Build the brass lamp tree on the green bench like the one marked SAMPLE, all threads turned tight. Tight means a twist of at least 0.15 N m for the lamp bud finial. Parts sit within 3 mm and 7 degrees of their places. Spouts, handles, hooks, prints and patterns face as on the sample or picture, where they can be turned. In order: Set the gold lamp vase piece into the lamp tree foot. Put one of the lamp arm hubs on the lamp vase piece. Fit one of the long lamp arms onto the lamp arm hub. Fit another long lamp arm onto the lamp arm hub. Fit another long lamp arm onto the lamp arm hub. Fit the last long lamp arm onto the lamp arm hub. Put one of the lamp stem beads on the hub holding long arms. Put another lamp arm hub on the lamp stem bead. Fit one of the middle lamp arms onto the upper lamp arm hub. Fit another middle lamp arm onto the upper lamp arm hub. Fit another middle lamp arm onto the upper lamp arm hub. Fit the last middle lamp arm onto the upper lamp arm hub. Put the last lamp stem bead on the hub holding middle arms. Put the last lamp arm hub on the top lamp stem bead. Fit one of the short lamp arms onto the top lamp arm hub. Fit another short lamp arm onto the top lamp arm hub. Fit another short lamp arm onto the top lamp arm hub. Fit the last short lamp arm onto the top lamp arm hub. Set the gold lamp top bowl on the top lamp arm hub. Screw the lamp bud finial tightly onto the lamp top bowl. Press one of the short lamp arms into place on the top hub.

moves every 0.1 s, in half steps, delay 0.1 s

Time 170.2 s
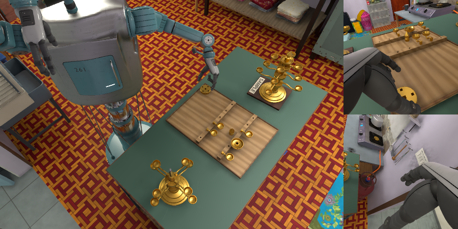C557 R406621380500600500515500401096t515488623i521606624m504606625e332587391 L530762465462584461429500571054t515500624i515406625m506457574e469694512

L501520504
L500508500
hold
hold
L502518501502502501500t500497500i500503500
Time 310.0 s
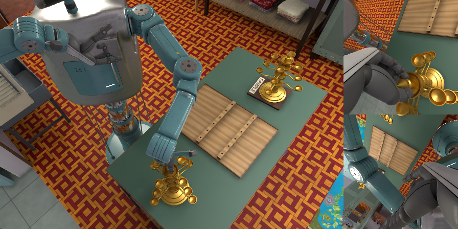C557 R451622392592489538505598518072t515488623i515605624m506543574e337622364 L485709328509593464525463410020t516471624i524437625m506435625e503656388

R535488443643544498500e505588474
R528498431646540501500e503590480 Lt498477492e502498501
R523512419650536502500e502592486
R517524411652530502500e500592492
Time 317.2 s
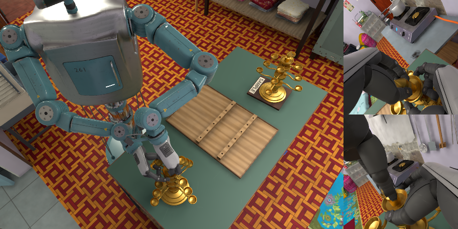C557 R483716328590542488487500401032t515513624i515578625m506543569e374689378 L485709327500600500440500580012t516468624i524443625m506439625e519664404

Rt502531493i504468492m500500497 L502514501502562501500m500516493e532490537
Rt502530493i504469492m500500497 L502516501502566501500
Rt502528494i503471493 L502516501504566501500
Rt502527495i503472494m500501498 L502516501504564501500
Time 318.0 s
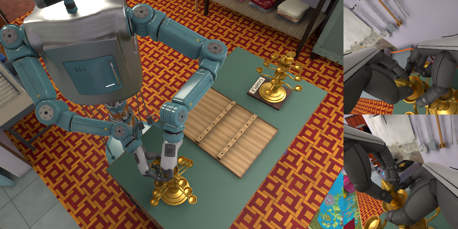C557 R483716328590542488487500401033t515513624i514579625m506545563e374689378 L485709327500600499521501598012t518469624i523443625m505441625e527661414

R501500498500498500500 L502516501502546501500
L502516501502542501500t497471488
Rt501526495i503472494 L502516501504540499500
L500516500504538499500
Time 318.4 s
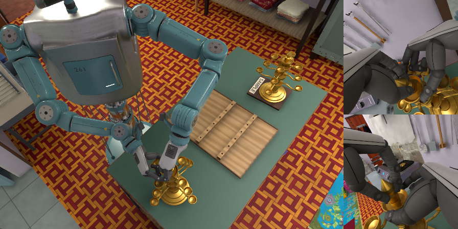C557 R483716328590542488487500401033t515513624i515579625m506545562e374689378 L485709327500600498550502587011t520469624i523443625m505441625e527661413

L502514501504536499500t494471488m501512494
L502514501504536499500e488502482
L502516501504536499500e487502480
L502516501502534499500t493471488
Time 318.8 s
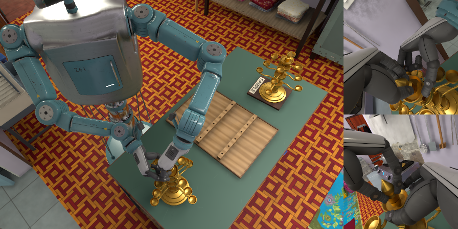C557 R483716328590542488487500401033t515513624i514578625m506545562e374689378 L485709327500600499570501571012t519469624i524443625m506441625e525661410

Ri504474494 L502514499502534499500
L502514499504536499500
L502514499504536499500
L502514499502534499500
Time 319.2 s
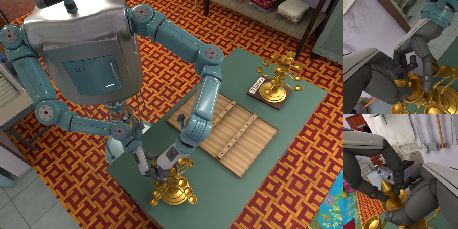C557 R483716328590542488487500401033t515513624i514579625m506545562e374689378 L485710327499600499585501552012t517469624i524443625m506440625e522663406

L502514499503534497500t494471487i498512495
L503514497503534497500
L501514496503532497500
L501514498502520499500
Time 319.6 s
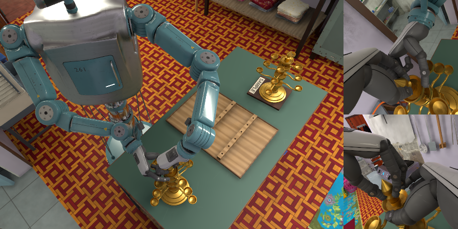C557 R483716328590542488487500401033t515513624i514579625m506545562e374689378 L485710327499600499595501531012t517469624i525444625m507440625e517663401

hold
hold
L503504497503502497500t495478492i497508497m499511495
L503496497503500497500t498492498i499503499m500504499
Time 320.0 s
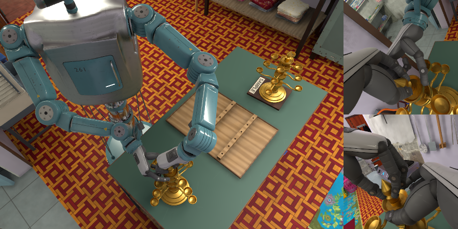C557 R483716328590542488487500401033t515513624i514579625m506545562e374689378 L485710328499600499597501525012t517469624i525444625m507440625e516663400

L501494498501486498500t500501500i501500500m500499500
L501494498501466498500t500501500i501499500
L502496499501438498500t500501500i500499500m500498500e540490545
L501498498501414498500t500502500i499498500m500498500
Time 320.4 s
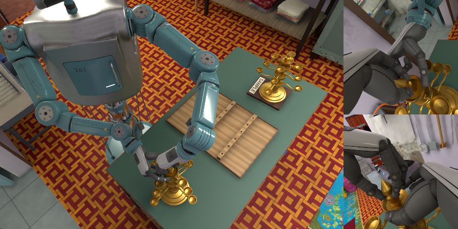C557 R483716328590542488487500401033t514513624i514578625m506545562e374689378 L485709327500600500591500541016t517471624i526441625m507438625e521662405

L499498502500406500500t500505500i500494500m500494500
L499498502499408502500t499507500i500490499m500494500
L500498500499422504500t499504500i500489499m500495500
L498500499499440502500t499500500i498495500
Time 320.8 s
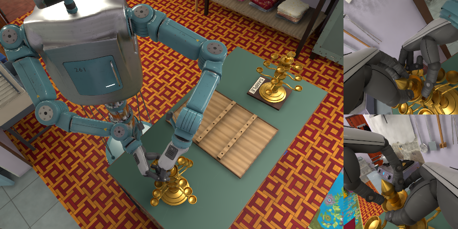C557 R483716328590542489487500401033t514513624i514578625m506545562e374689378 L485709328501600500548499588028t516477624i526433625m507432625e527659414

L500500500499464502500
L501500498500484500500
Li500501500
L500502500500500500500
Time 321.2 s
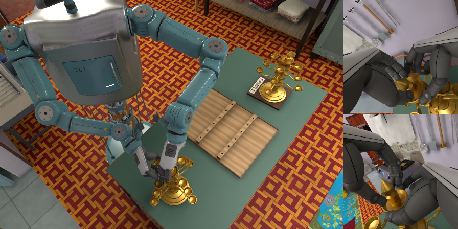C557 R483716328590542489487500401033t514513624i515578625m506545562e374689378 L485709327500600500527500596030t515476624i524430625m507431625e527659414

Rt502527495i503473494
hold
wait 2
Lt500496500i500504500m500504500
L501500502m500505500
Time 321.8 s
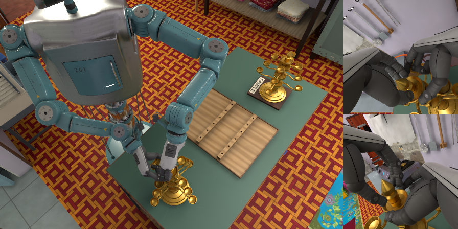C557 R483716328590542489488500401034t514513624i514578625m506545562e374689378 L485709327500600500527500596029t515476624i524431625m507431625e528659414

L501500502502500501500t500496500i500504500
Lt500496500i500504500m500505500
Lt500496500i500504500m500505500
Rt502526495i504474494 Li500504500m499500500
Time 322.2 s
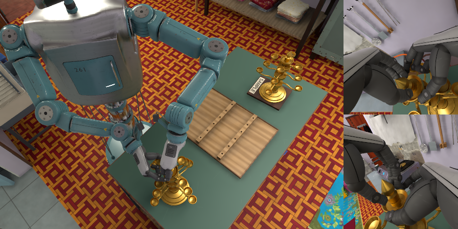C557 R483716328590542489488500401034t514513624i514578625m506545562e374689378 L485709328500600501527499596019t516471624i524436625m507436626e528659414

Lt499501500i500505500m500499500
Lt500494498i499502499m500504498
Rt502527495i503473494 Lt501483494i498507497m500510496
Rt502528494i503472493 L500502500t502478492i498509496m499512495
L500504500
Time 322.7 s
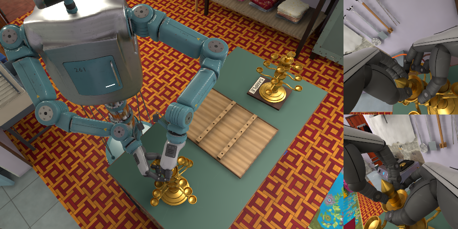C557 R483716328590542489487500401033t514513624i514578625m506545562e374689378 L485709328500600501527499596015t516468624i524439625m507437625e528659414

L500508500500502500500
L502510501500508500500t502479493m499512496
L502512501500516500500t502478492i498509497m500512495
Rt502527495i504473494 L502512501502528501500t502475490i498510497m500513495
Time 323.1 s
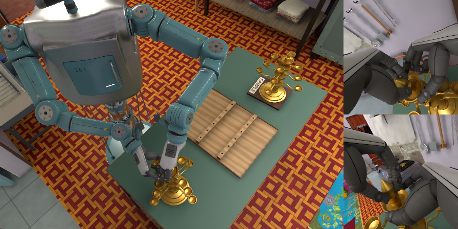C557 R483716328590542489488500401033t514513624i514578625m506545562e374689378 L485710328500600499533501594013t516468624i523440624m506439625e528660414

L502514501502536499500t502472488i498511496m500514494
L500514500502540499500
L499514502504540499500t498473489
L498514501504540501500e490502483
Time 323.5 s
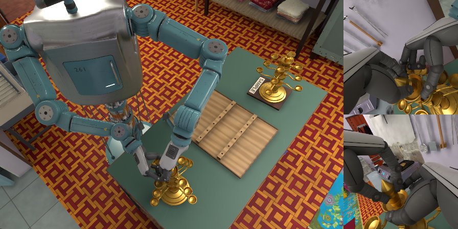C557 R483716328590542488487500401033t514513624i514578625m506545562e374689378 L486710327500600499556501583012t521467623i523439624m506440624e527661413

L498512501504536501500
R501500498500500500500 L497512503504528499500t494473489m500511496
L497512503502520499500
L497512503502514499500t492474489i498513496
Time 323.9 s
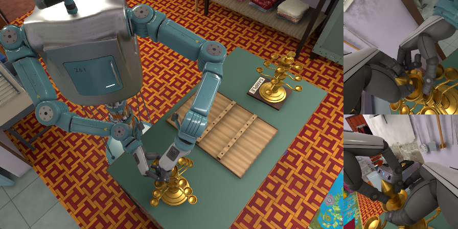C557 R483716328590542488487500401034t515513624i514578625m506545562e374689378 L486710327500600499571501570011t523467623i523439624m505441624e525661411

L497512503504514499500
L497512503504514499500t490474488m500510495
L497512503504514499500
L497512503504522499500
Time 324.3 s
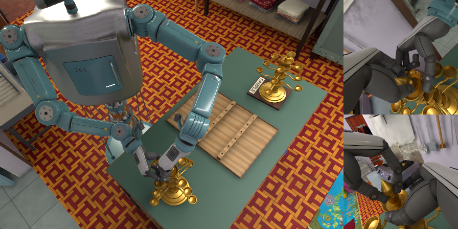C557 R483716328590542488487500401034t515513624i514578625m506545562e374689378 L486710327500600498576501565011t522466623i523439625m505442624e525661410

L497512503504530499500t489474488i499513495
L497512503504536499500
L497512503504536499500t487474488
L497512503504536499500
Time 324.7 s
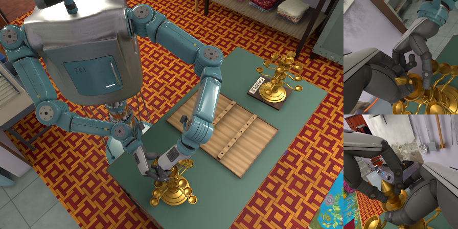C557 R483716328590542488487499401034t515512624i514578625m506545562e374689378 L486710327500600498588501547010t522466623i523439624m505442624e521662406

L497512503504536499500
L497512503505538497500t486474488i499512496
L497512503505536497500
L497512503505524497500
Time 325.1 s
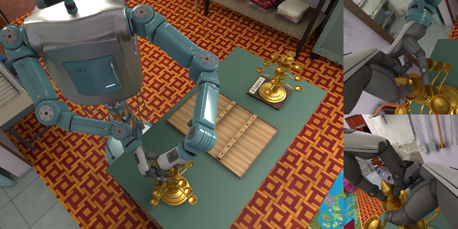C557 R483716328590542487486499401034t515512624i514578625m506545562e374689378 L485710327499600499597501525010t522466623i524439624m505442624e516662400

hold
Rt500527495
hold
hold
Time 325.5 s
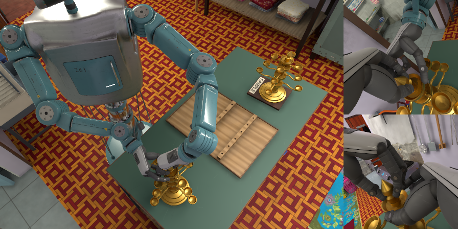C557 R483716328590542487486499401034t515512624i514578625m506545562e374689378 L485710327499600499598501522010t521466623i525440624m504441624e515662399

Rt500514498i502487498 L499502504502494499500t495487496i499506498m501505498
Rt501500500i500499500 L499494504502486499500t501500500i499500500m500501500
Rt500499500i500501500 L499492504504488499500t500501500i500499500m500499500
Rt500499500i500502500 L498490501t500501500i500498500m500499500
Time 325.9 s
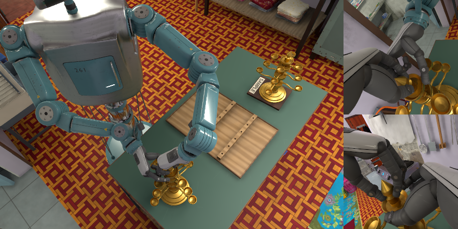C557 R483716327590542488487500401037t515510624i513579625m506545562e374689378 L486709327500600500596500529014t521468624i525438625m504440625e517662401

R498500501t500499500i500502500 L498486501501502498500t500501499m500498499
R495498503t500498500i500503500 L498480501501506498500t500502499i500498499m500498499
R489496503t500494500i500508500m500499504 L499468502500508500500t498508500i500491500m500490500e499478496
R483494502t500490500i501513500m500499506 L500460500500510500500t495516500i499484500m501483500
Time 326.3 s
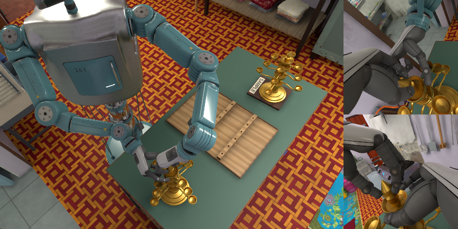C557 R482715328590542488487500401041t515507624i513583625m506544563e373689377 L485705327500600500597500526022t521472623i525434624m504436624e517660400

R477490502t500489500i501514500m500501507 L499452502500514500500t495518501i499482501m502480501
R472486503i501509500m500500506 L498452508500520500500t496518501i499482501m502482501
R466484504i501504500m500500505e460492479 L496456522500526500500t498518500i500484500m501483500
R464484505m500499504e459490477 L494464538500528500500t499516500i500483500m500483500
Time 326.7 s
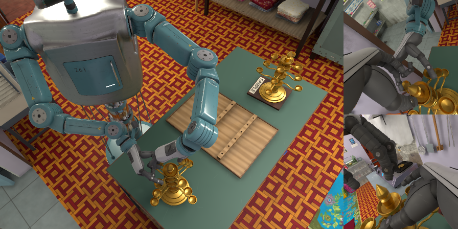C557 R476712328590542488487500401059t514496624i514597625m506544572e366689374 L485695329500600500599500512068t516494625i524411626m506412625e516655398

R464484505e457494483 L491476558502530501500t500515499i500487500m500482500
R464484503e460498487 L487484573502532501500t500513499i499492500
R468484504e463496490 L485492583500532500500i500495499
R470486503 L484496587500530500500i500497499
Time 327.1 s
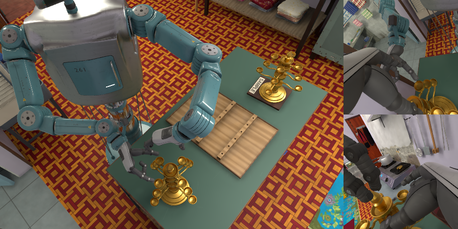C557 R468709329590542488487500401059t514496624i515597625m506543574e357688371 L483691344501600499599499490096t515511623i524397625m506394626e522655405

R479490503 L486500579502524501500
R485494502 L488500563502516501500
R492496500 L493502535502508501500
hold
